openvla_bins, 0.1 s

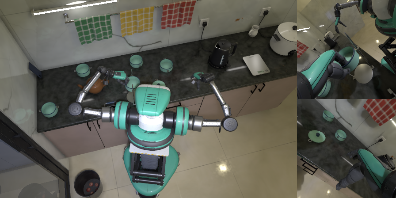R 355 -120 1794, 0 52 86, -32 -81 49, 96, tips 15 -12 123, 21 106 124, 4 106 125, -13 107 122, -28 104 102. L -177 -114 1799, 23 50 83, -97 19 16, 0, tips 14 -39 123, 23 -52 126, 5 -52 125, -10 -43 56, -22 -42 51. Base. Camera 2518, -1 -52 -85

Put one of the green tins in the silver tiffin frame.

128 128 128 128 128 128 255 128 128 128 128 128 128 128 128 128 128 128 128 128 128 128 128 133 136 128 128 128 1 128 128 128 128 128 128 128 128 128 128 128 128 128 128 128 128 128 128
